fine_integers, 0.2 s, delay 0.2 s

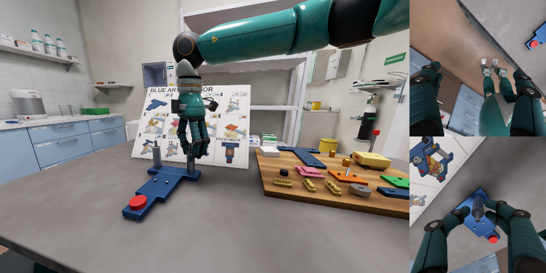R 518 -142 78, 1 1 -100, -97 -23 -2, 26, tips 0 -22 145, 12 21 146, -12 21 146. L 398 228 232, 0 0 -100, 0 -100 0, 126, tips 0 75 145, 12 -74 147, -12 -74 147. Base. Head -24 14. Camera 193 -38 206, 88 -39 -25, -41 -91 0
51759,-14175,7806,-24489,19405,-67,2618,0,-2242,14533,1151,2068,14624,-1152,2103,14636,39799,22751,23160,31400,42,-29,12610,0,7514,14544,1152,-7407,14654,-1151,-7407,14654,0,0,0,-4192,2504

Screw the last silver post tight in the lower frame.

51786,-14204,7828,-30239,8043,-208,2624,0,-2268,14539,1152,2102,14634,-1151,2080,14641,39791,22748,23188,31400,44,-21,12610,0,7514,14544,1152,-7408,14653,-1152,-7408,14653,-10,15,0,-4197,2503
